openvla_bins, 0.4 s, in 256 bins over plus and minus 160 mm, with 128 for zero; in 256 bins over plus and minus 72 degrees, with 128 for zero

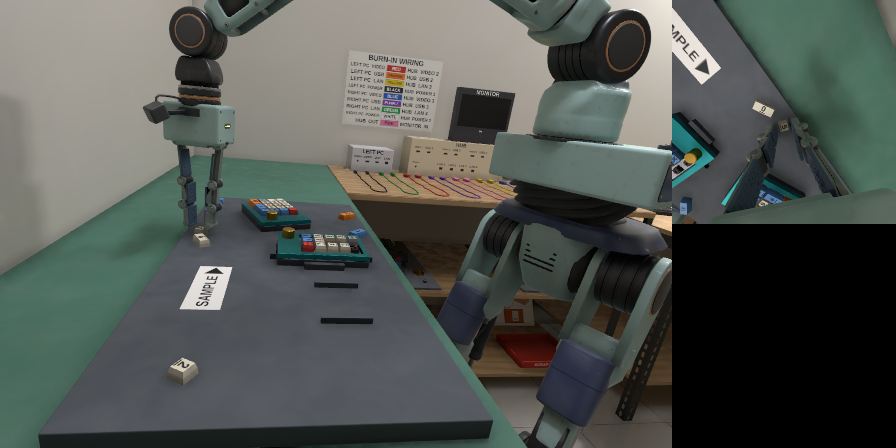R -232 -16 660, -10 95 29, -97 -15 18, 26. Camera 253, 10 -95 -29

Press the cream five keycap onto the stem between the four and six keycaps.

127 132 129 128 129 128 0
